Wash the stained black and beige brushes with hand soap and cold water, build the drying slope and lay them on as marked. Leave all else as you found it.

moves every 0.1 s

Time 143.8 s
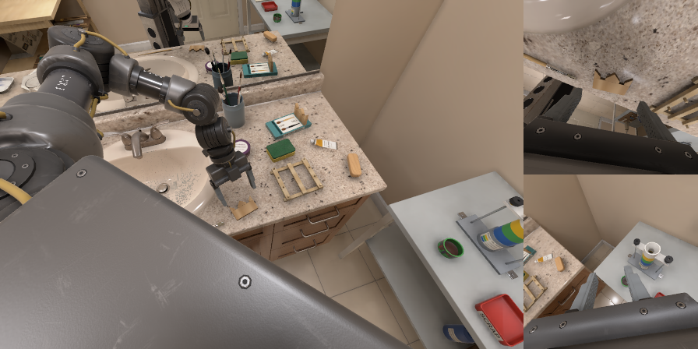C557 R633594291527570566593500463045e650544196 L479656331524591466582500558094e408564358 E531557

L504529494487503491500
L503528496490503493500
L502524498494502496500
L501518499
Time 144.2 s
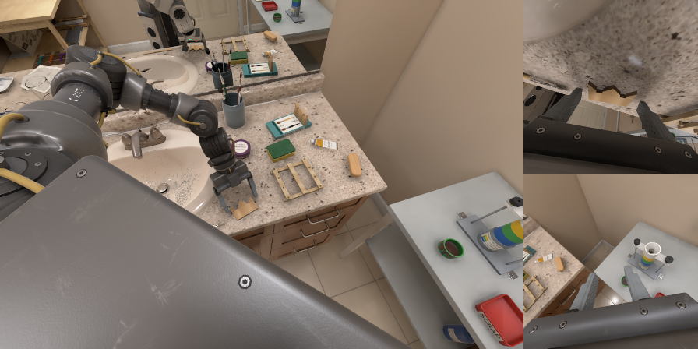C557 R633594290527571566593500463045e650544195 L481668329531582452584500554094e409572356 E531557

L501512499
L500506500
hold
hold
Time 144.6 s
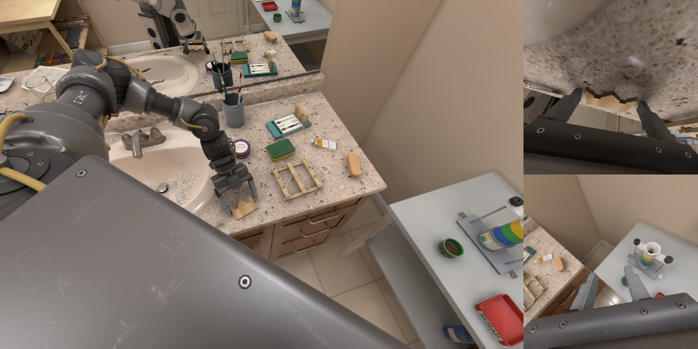C557 R633594291527570566593500463045e650544196 L481670330531582452584500554094e410574356 E531557

L499501500500500500460
L499501500500500500460
L499501500501500500460
L500501500501500500460
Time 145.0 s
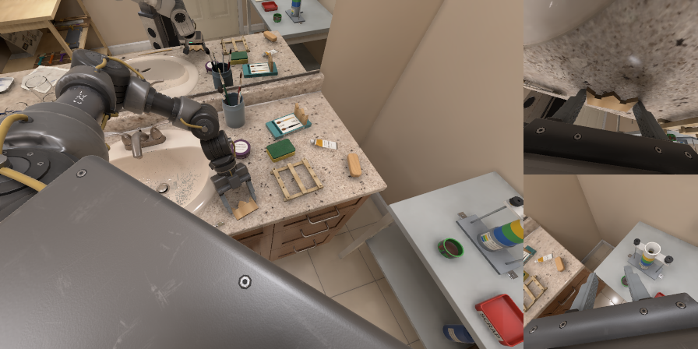C557 R633594291527570566593500463045e650544196 L481670329531582452584500554079e410574356 E531557

L500501500501500500490
L500501500500500500490
L500501500501499500490
hold
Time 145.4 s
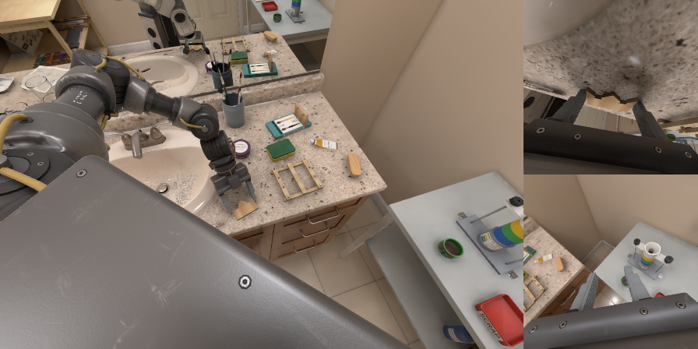C557 R633594291527570566593500463045e650544196 L481670329531582452584500554079e410574356 E531557

hold
L500501500500500500500
L500497500
L500490500
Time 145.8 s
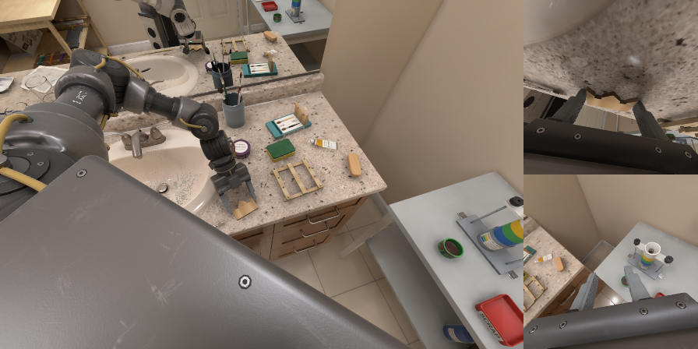C557 R633594290527571566593500463045e650544196 L481669329532582452584500555079e410574356 E531557

L500479502502501500500
L501469506503503500500
L505467513506507499500e501476506
L508474521509511498500e508476508
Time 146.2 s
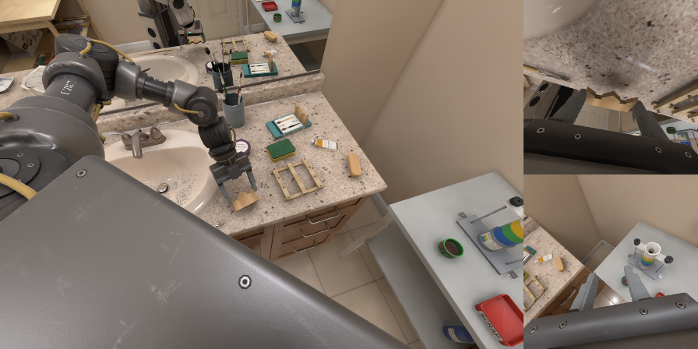C557 R633594291527570566593500463045e650544196 L482659332530584455586497551079e409567357 E531557

L509482526511514498500
L509487528512514498500
L510489528513514497500
L509490528513514497500
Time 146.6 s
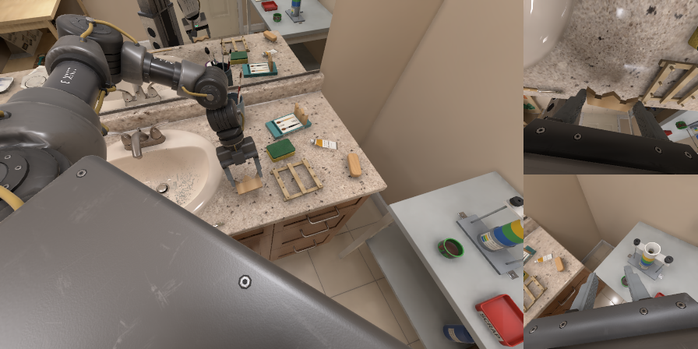C557 R633594290527571566593500463045e650544195 L485652344525590465595485529079e414560360 E531557

L509491528513514498500
L510492528513514498500
L510493528513514498500
L510493528512514497500
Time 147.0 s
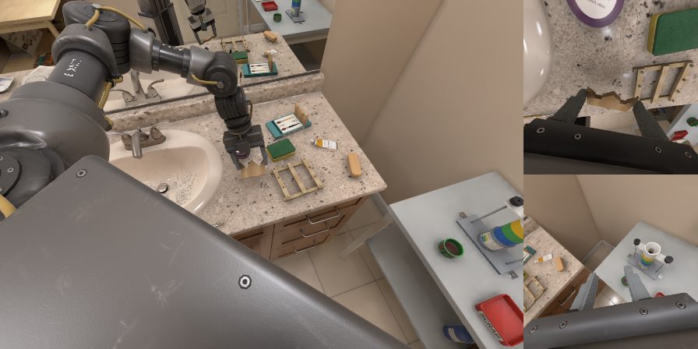C557 R633594290527570566593500463045e650544196 L489649356522595477598479506079e419556362 E531557

L510493529513514497500e512489504
L510495528513514497500e511490503
L510495529513514497500e510492503
L510496528513514497500e509494503
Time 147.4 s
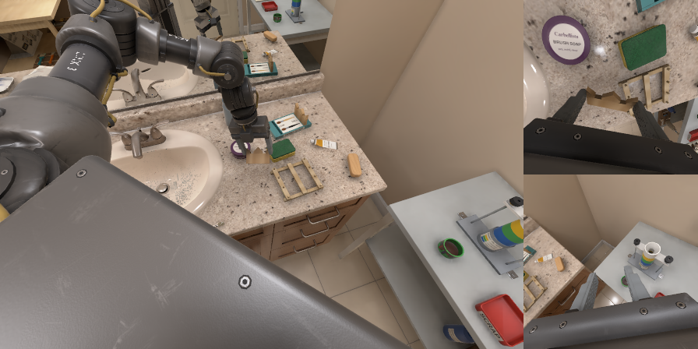C557 R633594290527571566593500463045e650544196 L494647368522597490595476482079e424552364 E531557

L511496529513514498500
L510498528513514498500
L511499528513514497500
L510499528513514497500
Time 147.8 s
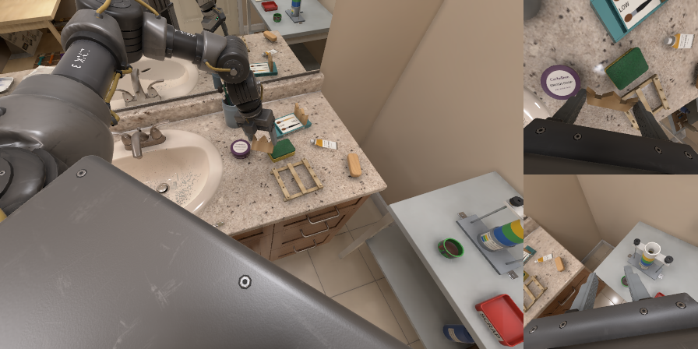C557 R633594290527570566593500463045e650544196 L498646380525597503589479459079e427550364 E531557

L511499529513514497500
L511500529513514497500
L511501528513514497500
L511502527513514497500
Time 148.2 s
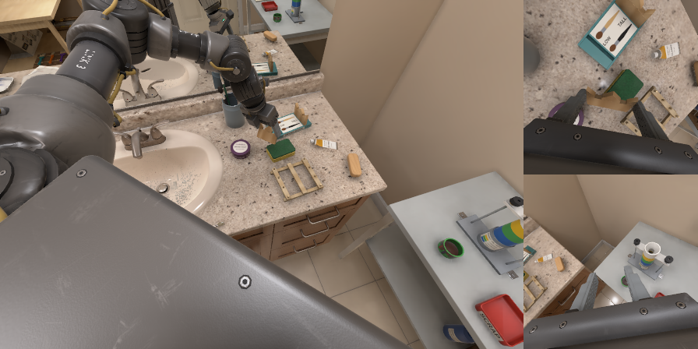C557 R633594290527571566593500463045e650544196 L502646392530594515577485439079e429551364 E531557

L511503528513514497500
L511504528513514497500
L511505528513514497500e507505501
L511505528513514497500
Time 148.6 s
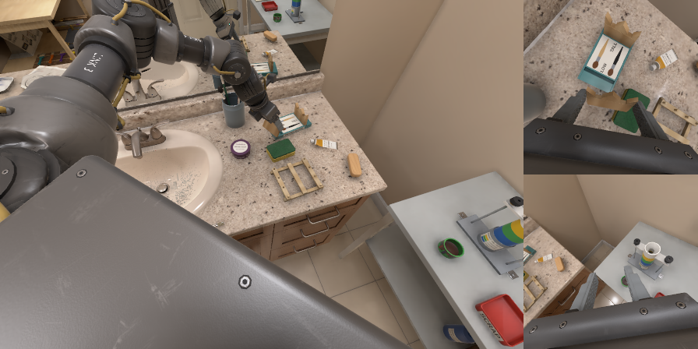C557 R633594290527570566593500463045e650544196 L507648403538589525563495422079e431553365 E531557

L512505528513514497500
L512506527513514497500
L510506523511513498500
L508505519509510498500
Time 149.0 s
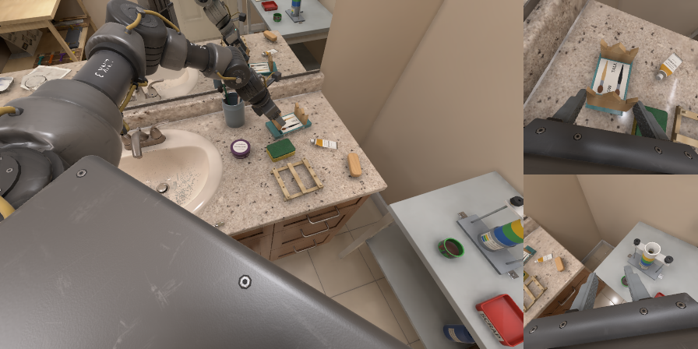C557 R633594290527570566593500463045e650544196 L511650414546583531547507412079e435557365 E531557

L505503512506506499500
hold
hold
hold
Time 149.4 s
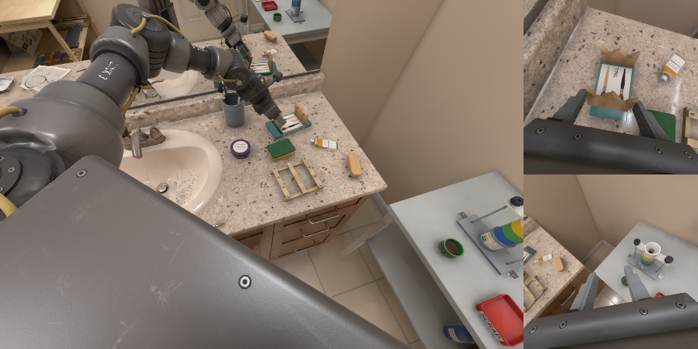C557 R633594290527570566593500463045e650544196 L512651416547582533544510411079e436558365 E531557

L501506500500501499500
L503513501500502499500
L502514500
L501511500
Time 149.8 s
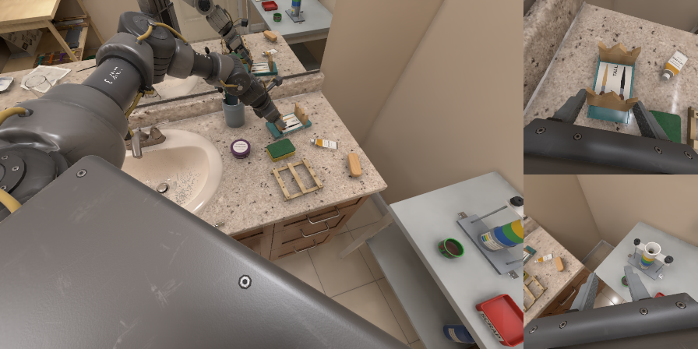C557 R633594290527571566593500463045e650544195 L513655416549581532542510410079e437561364 E531557

L500507500
L500505500
L501502500
L502501501
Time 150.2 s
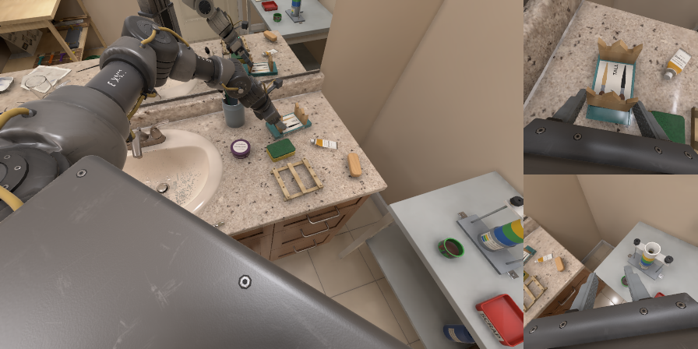C557 R633594291527570566593500463045e650544196 L513657416549581532542510410079e438563364 E531557

L502501501
L502500501501500498500
L500500500504500493500
L498500499507500487500
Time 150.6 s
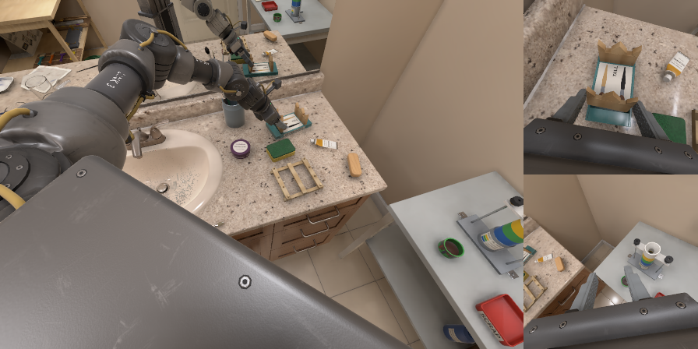C557 R633594291527570566593500463045e650544196 L514657416553577534543511410079e436565364 E531557

L495501497508500484500
L495501497507500484500
L497501495506500488500
L500501492504500491500
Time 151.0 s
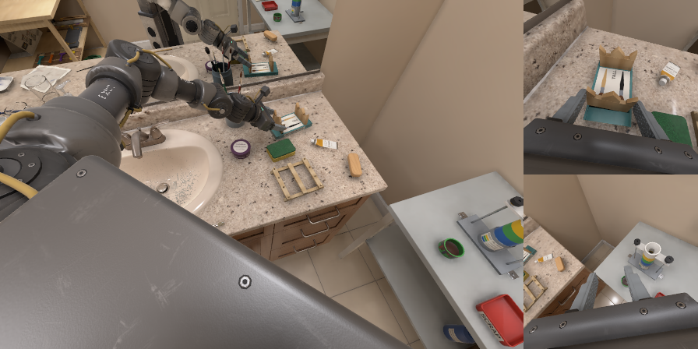C557 R633594290527571566593500463045e650544195 L512658415566563541545511411079e426572361 E531557

L500502494500500493500
L498504499497500492500
L498506501494500494500
L498507501494500496500
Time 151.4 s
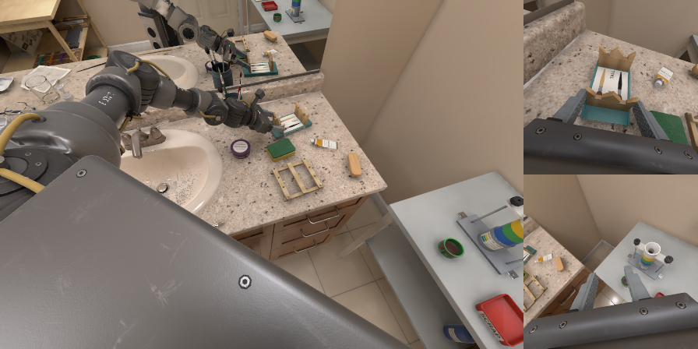C557 R633594291527570566593500463045e650544196 L512659414572557539546502411079e424577359 E531557

L499506501
L499505500
hold
hold
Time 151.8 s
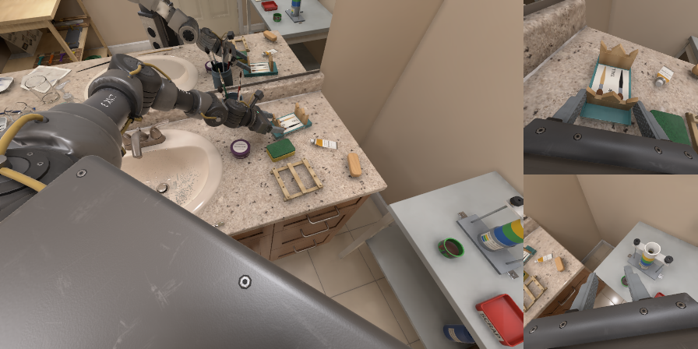C557 R633594290527571566593500463045e650544196 L512661414573557538546500411079e424578359 E531557

hold
L500500500500501500515
hold
hold
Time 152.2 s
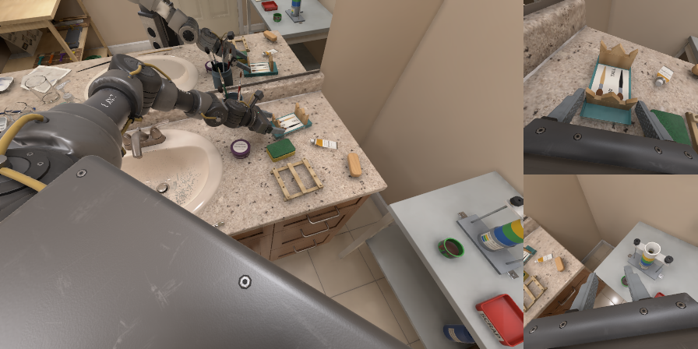C557 R633594291527570566593500463045e650544196 L512661414573557538546500411093e424578359 E531557

L500500500
hold
hold
L500499500
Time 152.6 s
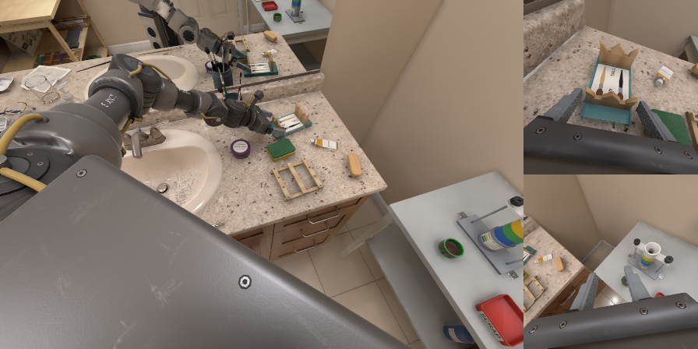C557 R633594290527570566593500463045e650544196 L512661414573557537545500411094e425578359 E531557

L498493499
L496486498500499500500
L493477496499496500500e485480502
L491471494498493499500e482477502
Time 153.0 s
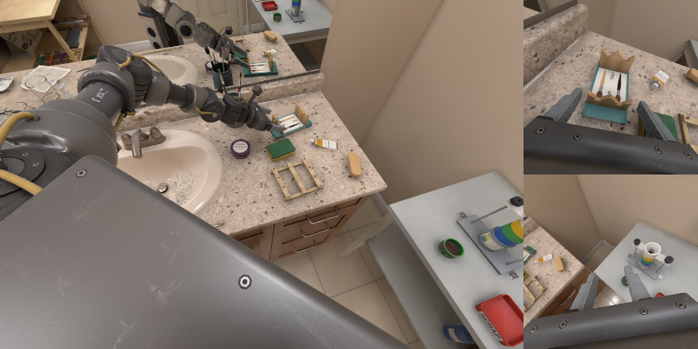C557 R633594290527571566593500463045e650544195 L510655413572557540549499413094e421574359 E531557

L488476492496488499500e479482499
L487484491495484498500e481490497
L488489491495481498500
L488492491495481498500
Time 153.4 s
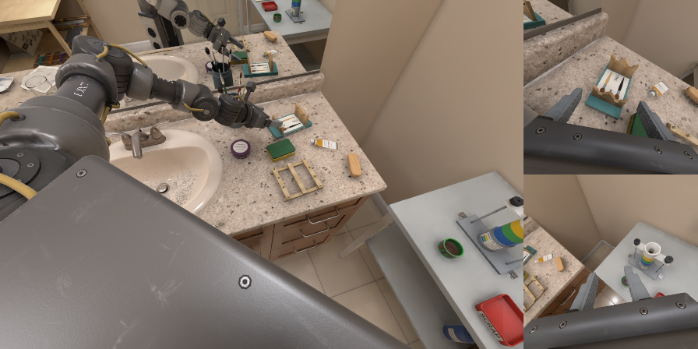C557 R633594291527570566593500463045e650544196 L505648410563559551567493426094e413569358 E531557

L487494490495481498500
L486495489495481498500
L487495488495481497500
L486496487494481497500
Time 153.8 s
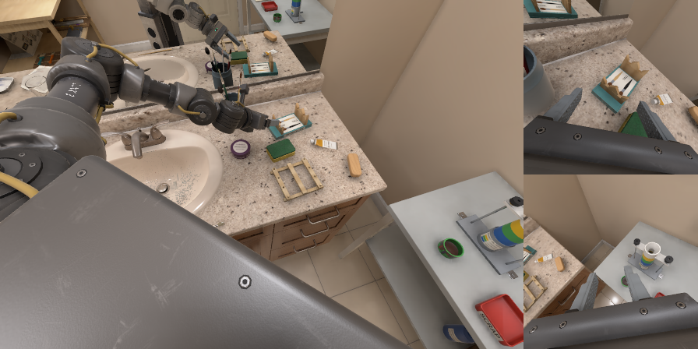C557 R633594291527570566593500463045e650544196 L499646405549561562584485448094e409569357 E531557

L486497486494481498500
L486496486495481498500
L486497485495481498500
L485498484495481498500
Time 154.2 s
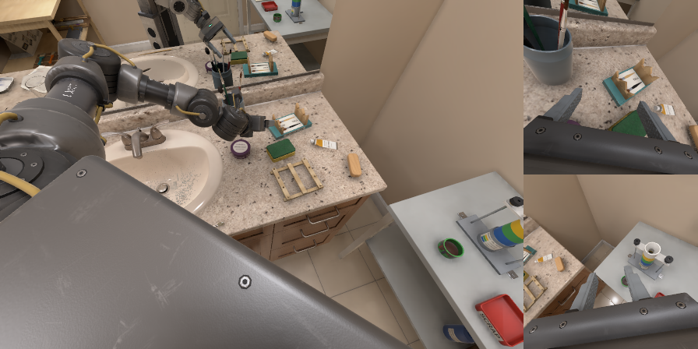C557 R633594290527571566593500463045e650544196 L493644399533564569594479474094e409569357 E531557

L485499482494481498500
L484499481494481499500e517504505
L485500481495481499500e526508507
L486500482495482499500e532511508
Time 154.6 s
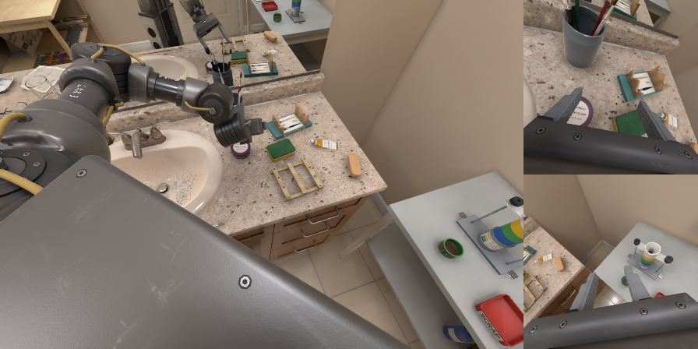C557 R633594290527570566593500463045e650544196 L487644391517569571597475501094e414571358 E531557

L487500484496484499500e534511508
L490501485496487499500e540492512
L492502486496488499500e549468517
L489501486496487500500e560450517
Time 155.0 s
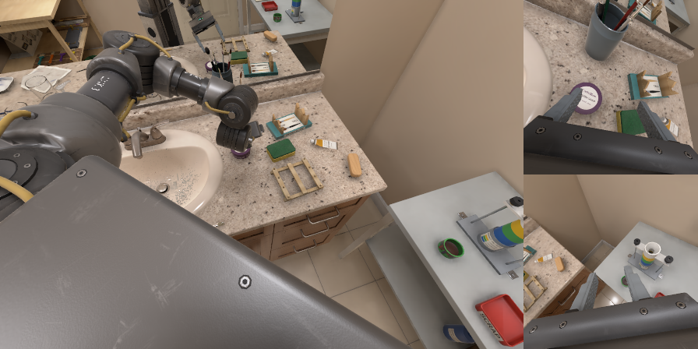C557 R633594290527571566593500463045e650544196 L484644385508572569595473517094e429568362 E531557

L484501483495484500500e567445510
L481500479495481500500e566454505
L480501476494479500500e556469498
L479502474494479499500e544479496
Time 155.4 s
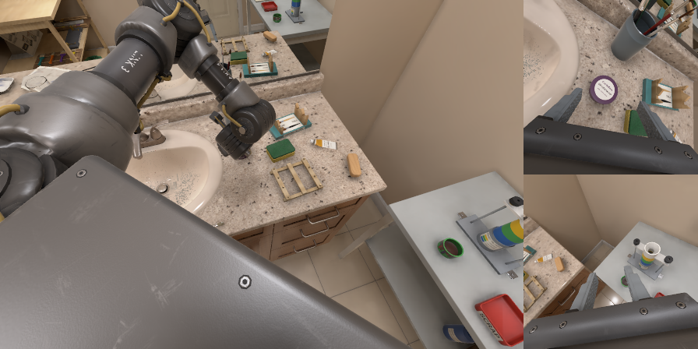C557 R633594291527570566593500463045e650544196 L477645377494576565587472541094e453550365 E531557

L479503473494480499500e537484495
L479503472494480499500e534484493
L480503471494480499500e532485492
L481503469494480499500e524488493
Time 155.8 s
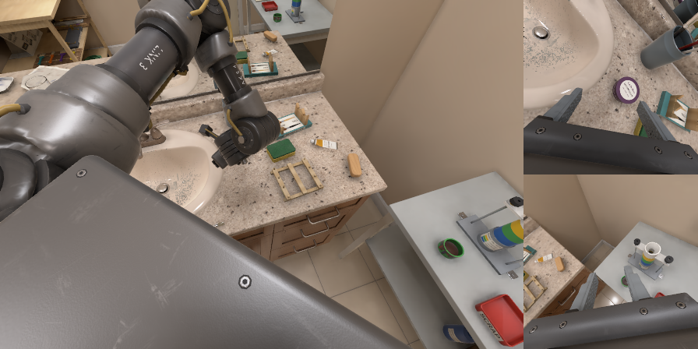C557 R633594290527570566593500463045e650544196 L469646364478582554569474567094e466544363 E531557

L481504468494480499500e516494495
L480505467494480499500
L480505467494480499500
L480506466494480498500
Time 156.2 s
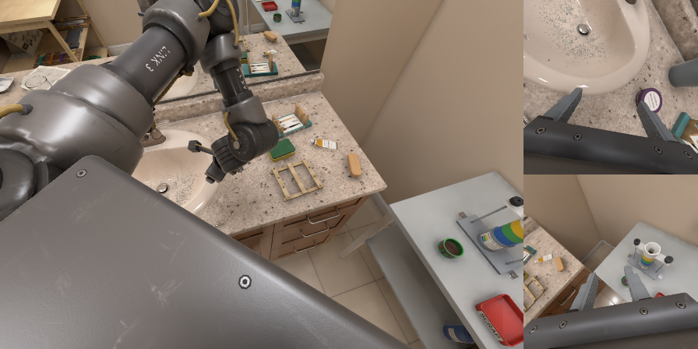C557 R633594291527570566593500463045e650544196 L461647350467586539547479586094e470543361 E531557

L481506466494481498500
L482506465494481498500
L482507464494481498500
L481508463494480498500
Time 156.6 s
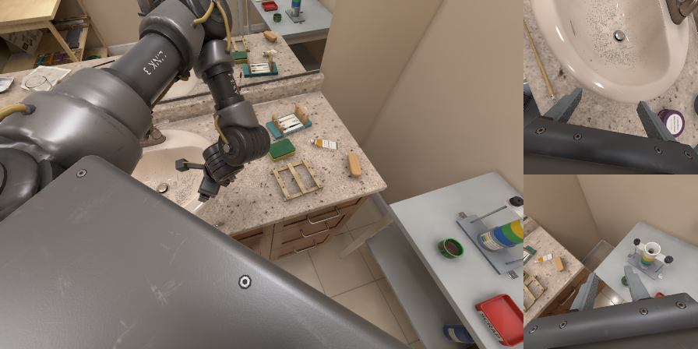C557 R633594291527570566593500463045e650544196 L454650336462590523522485596094e467547363 E531557

L481507462494481498500
L481508461494481498500
L481508461494481498500
L481508460494480498500
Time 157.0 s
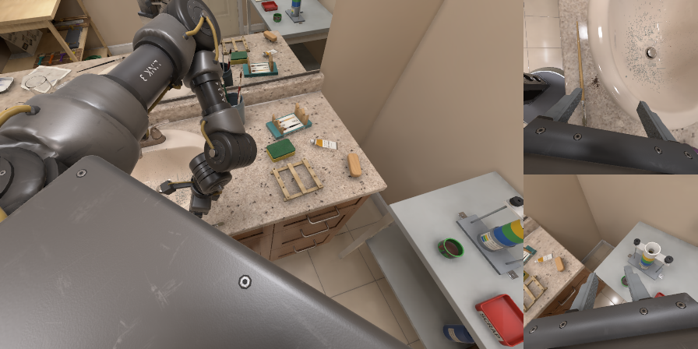C557 R633594290527571566593500463045e650544196 L446653320461592505494492600094e461553364 E531557

L481508460495480498500
L483509461495482498500
L486507470496486498500e489511500
L491505481497491499500e495504500
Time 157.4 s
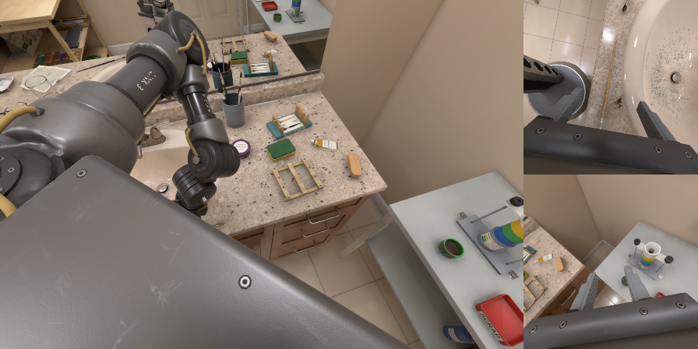C557 R633594290527570566593500463045e650544195 L440657306464593491471499596094e454561364 E531557

hold
L500501497499498500500
hold
hold
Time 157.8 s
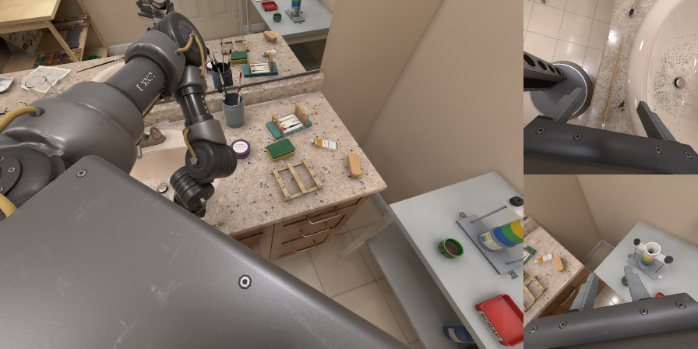C557 R633594290527571566593500463045e650544196 L439657305464593488468500595094e452561364 E531557

hold
hold
L500500500500500500460
L500500500500500500460
